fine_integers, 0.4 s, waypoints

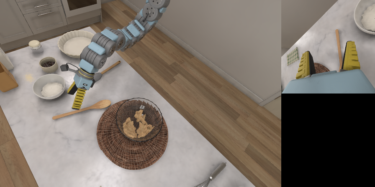R 770 -145 116, 67 -17 -72, -56 -75 -35, 92. Base. Camera 983 197 720, -55 -12 -83, -40 91 13
76992,-14480,11634,-26093,10625,-11242,9191,0,0,0

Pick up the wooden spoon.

76992,-14480,10434,-26096,10625,-11243,9192,7,14,1
